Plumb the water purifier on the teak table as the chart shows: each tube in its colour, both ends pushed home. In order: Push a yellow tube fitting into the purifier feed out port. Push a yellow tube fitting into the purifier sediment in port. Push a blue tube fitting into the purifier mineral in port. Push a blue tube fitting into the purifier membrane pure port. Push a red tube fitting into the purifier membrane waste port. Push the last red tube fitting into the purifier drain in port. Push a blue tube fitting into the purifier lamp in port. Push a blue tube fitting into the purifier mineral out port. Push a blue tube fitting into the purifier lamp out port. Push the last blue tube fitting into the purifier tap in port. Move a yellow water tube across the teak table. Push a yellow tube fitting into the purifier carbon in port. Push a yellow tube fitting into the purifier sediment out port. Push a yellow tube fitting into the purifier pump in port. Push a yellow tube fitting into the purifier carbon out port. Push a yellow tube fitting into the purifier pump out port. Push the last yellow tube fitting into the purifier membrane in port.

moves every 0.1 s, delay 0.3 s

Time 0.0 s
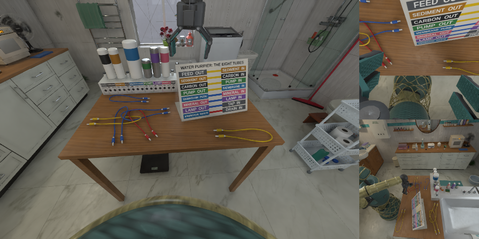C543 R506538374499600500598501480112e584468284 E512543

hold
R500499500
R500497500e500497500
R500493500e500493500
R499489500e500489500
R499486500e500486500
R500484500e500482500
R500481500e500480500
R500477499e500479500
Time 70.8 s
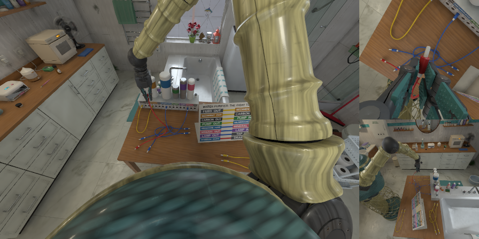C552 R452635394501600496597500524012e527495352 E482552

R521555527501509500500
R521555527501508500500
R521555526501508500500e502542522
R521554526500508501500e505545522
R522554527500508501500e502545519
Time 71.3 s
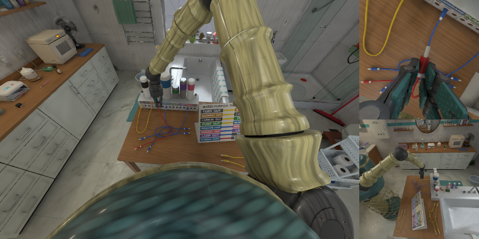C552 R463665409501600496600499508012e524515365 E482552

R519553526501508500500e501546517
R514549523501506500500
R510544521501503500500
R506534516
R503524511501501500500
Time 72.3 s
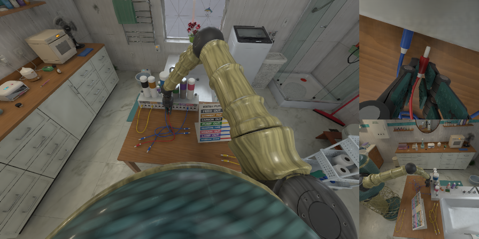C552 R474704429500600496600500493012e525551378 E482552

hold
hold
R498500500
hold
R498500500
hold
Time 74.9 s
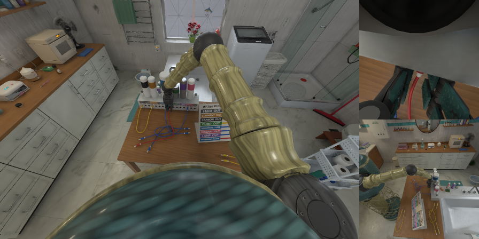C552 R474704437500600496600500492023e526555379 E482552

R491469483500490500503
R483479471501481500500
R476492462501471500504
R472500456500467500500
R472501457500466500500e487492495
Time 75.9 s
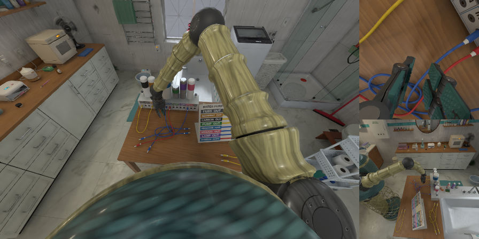C552 R457691407501600500578499562029e518537372 E482552

R472502456500466501504e483500495
R472501456500466501500e483502495
R472501456499467501500e483503495
R471502455499466501500e482505495
R472503457500467501503e482507495
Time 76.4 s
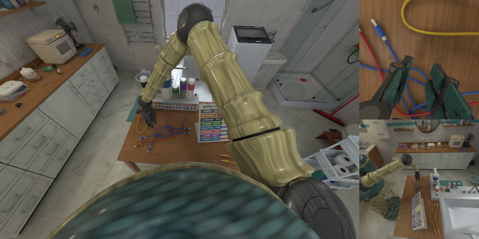C552 R442692383499600501524499597035e508535369 E482552

R476510462500471501500
R480517468499476501500
R488521481499485500500
R495520492500494500500
R499512498
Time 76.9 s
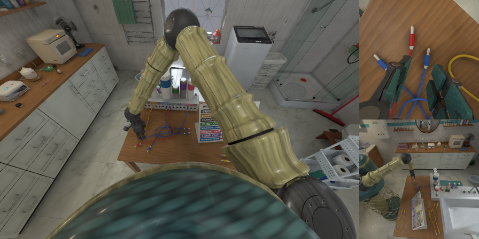C552 R428695360497600499465500594038e497540366 E482552

hold
R500499500
hold
hold
R499509499500498500488
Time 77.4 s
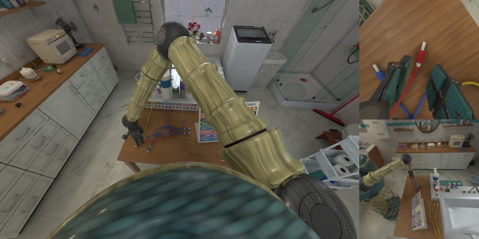C552 R425702356497600499456500590038e493544365 E482552

R498518497500496500500e497517503
R499522497500496500500e496520503
R500520500e495516501
R500513500e496510500
R499506500e497504499
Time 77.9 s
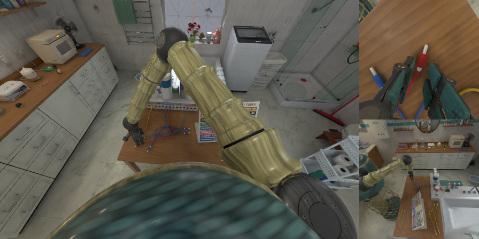C552 R425708355497600499453500588026e492551366 E482552

hold
hold
R500501499500500500474
hold
hold
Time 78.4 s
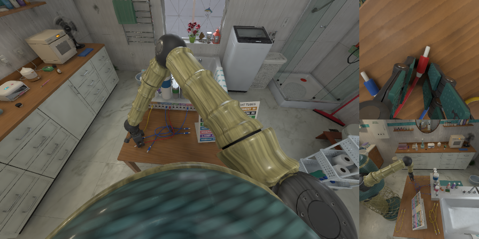C552 R425712356497600499452500588026e491553366 E482552

hold
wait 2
R500489501
R500477504500501500500
R500467514500506500500
R501465524500513500500e523480506
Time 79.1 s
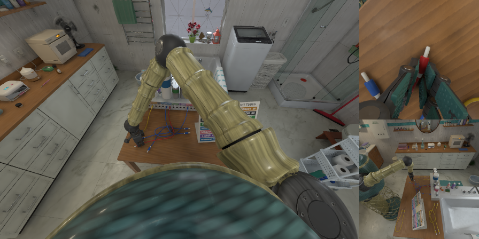C552 R425712355497600498452500588012e491552366 E482552

R501474536500523500500e521488507
R502488542499531500500
R501495544500535500500
R502496543501536500500
R504496542501536499500
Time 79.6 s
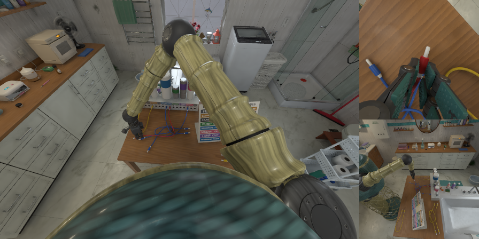C552 R425697368497600499477500597012e500544368 E482552

R507496541500535500500e506503503
R511497540500535500500e506503503
R514498539501535500500e505501502
R516497536501535500500
R519497535500535499500
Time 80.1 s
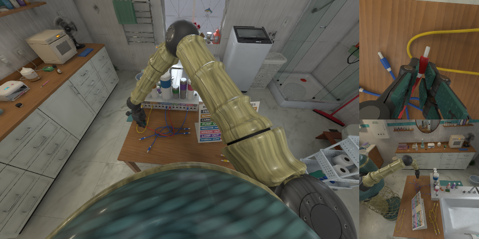C552 R427695391498600500543500590012e502545369 E482552

R523497534500535499500
R526498534500535500500
R527498533501534500500e511500504
R527501533500533500500e510505505
R522511532500528500500e506516506
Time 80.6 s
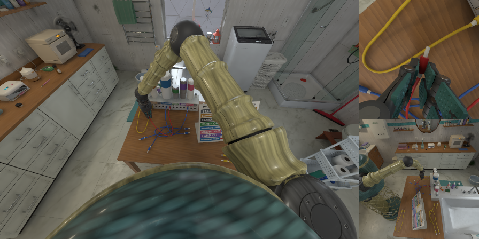C552 R438694411500600501590500543012e505545371 E482552

R516522529500520500500
R509525522501511500500
R504520514
R501511505
hold
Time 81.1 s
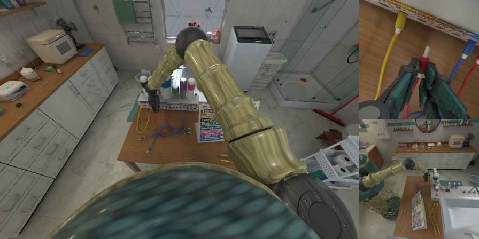C552 R449700428500600500600500494012e509555374 E482552

R500499499500500500500
hold
hold
hold
hold
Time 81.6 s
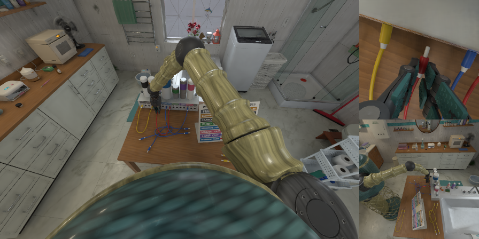C552 R450704431500600501600500493012e508557374 E482552

R500500504
R501501509
R502501511
R501500512
R501500515
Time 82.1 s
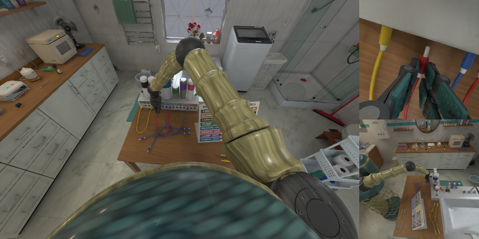C552 R450704433500600501600500493012e509559375 E482552

R501500520
R501501516
hold
hold
R500500503
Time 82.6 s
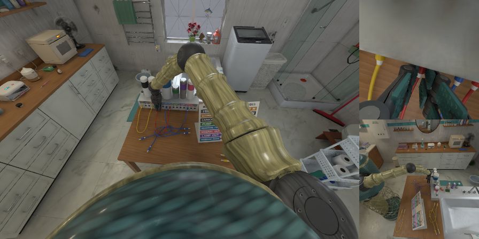C552 R450704439500600500600500492013e510564376 E482552

R499500500501500500510
R499500499
hold
hold
R499497499
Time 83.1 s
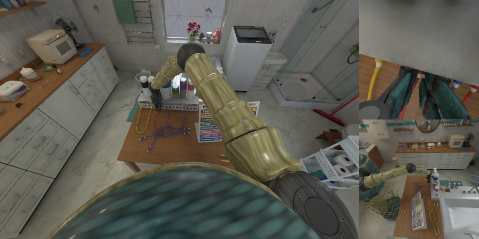C552 R450704438500600500600500493022e510563375 E482552

R499489498
R500478496500501500500
R505470491501504500500e507468498
R511469485501508500503
R518480478500513500500
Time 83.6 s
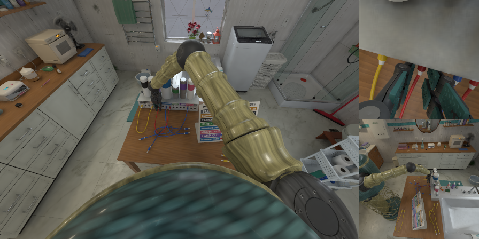C552 R450699437500600501600500492023e510558374 E482552

R525492474499516500500
R524499476499516500500
R519500481500513500500
R514501485500510499500
R510501488500507499500
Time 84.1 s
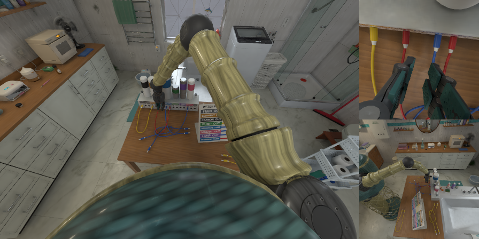C552 R460691426500600502595500469026e513539372 E482552

R505500494500504500500
R502500498
hold
hold
hold
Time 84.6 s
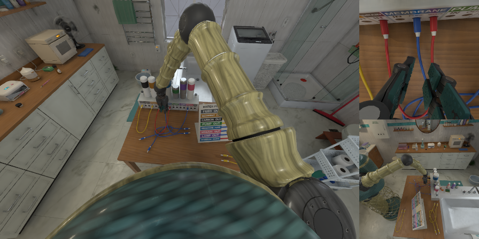C552 R465691421500600502591501458026e512535370 E482552

R499500499
R499500497499501501500
R498500495498501503500
R496500493498502505500e508499502
R495501491498503507500e507498501
R493500489498504508500e510497502
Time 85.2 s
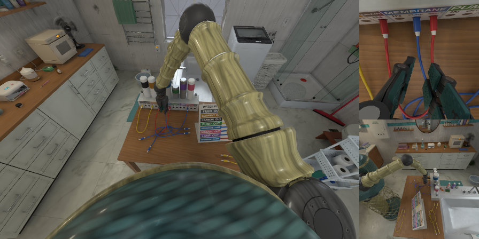C552 R465691421499600501590501457026e514535371 E482552

R492499488498504509500e513497503
R492498487498505510500e515497503
R493498487498507511500e518497503
R493496488499508512500e520496503
R493494489500509512500e521496503
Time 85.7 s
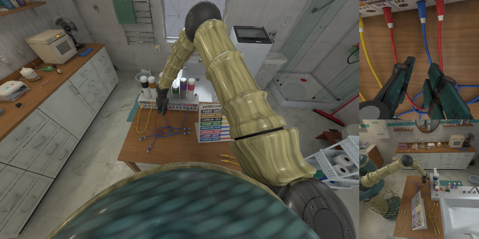C552 R461691415485599498587512451026e519534372 E482552

R495493489500511512500e523496503
R497493490500512511500e524496503
R501493492501512509500e525497503
R504493493502513508500e526496502
R508492494502515506500
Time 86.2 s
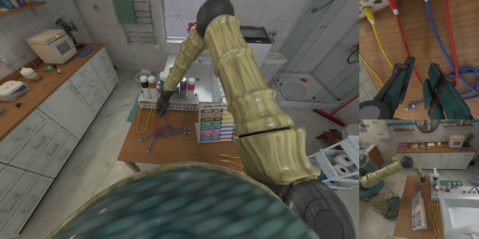C552 R458688409465593501572528437026e529531373 E482552

R513493493501515504500
R517494491501515502500e528497501
R521496489501515500500e527497500
R525498487500515498500e526499500
R527498484499514496500e525498499
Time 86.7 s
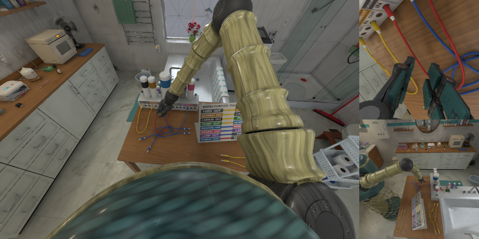C552 R463685405457589515549537421026e543528374 E482552

R529499481497513494500e523497498
R531500477496512492500e522497498
R531500473495511491500e520496497
R530499471494510491500e518497497
R529500469493508491500e516497497
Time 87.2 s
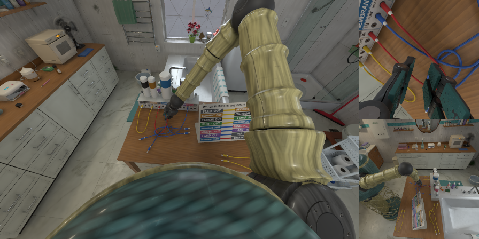C552 R478684397469592523529533410026e558527373 E482552

R527499469493507490500e514496497
R525498468492506491500e513498497
R523497469492504492500e512497497
R520496471492503492500e510498498
R517496474493503493500e509499498
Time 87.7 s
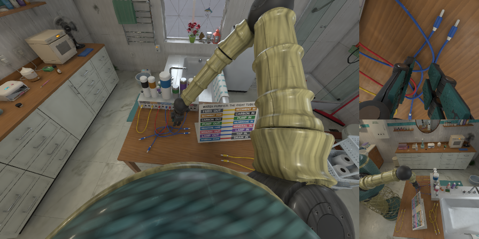C552 R494683381488598516518518403026e569526372 E482552

R514497478494502495500e507500498
R511498482495501496500e505500498
R507498488496501496500e503500500
R504498492497501498500
R502499496
